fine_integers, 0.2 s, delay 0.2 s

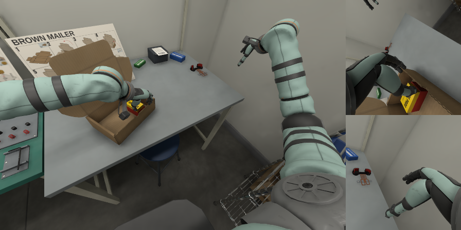R 590 -567 1037, 36 1 -93, 69 -68 26, 79, tips 13 -6 104, 18 85 105, 3 85 105. L 542 -74 912, 25 4 -97, -32 95 -4, 48, tips 13 -9 104, 18 -70 105, 4 -70 105. Base. Head -22 40. Camera 177 -34 1295, 56 -29 -77, -37 -93 7
58972,-56669,103693,27124,11843,5023,7906,1271,-643,10427,1768,8539,10547,338,8505,10544,54225,-7396,91218,-4782,28495,-23,4802,1269,-900,10427,1789,-6951,10495,355,-6973,10507,0,0,0,-3843,6971

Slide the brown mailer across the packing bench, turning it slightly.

58974,-56652,103711,27119,11836,5014,7867,1278,-641,10430,1763,8476,10552,342,8461,10539,49310,-4562,90611,-4376,28701,489,5966,1266,-306,10430,1790,-7564,10499,352,-7653,10510,-26,6,-2,-3852,6971
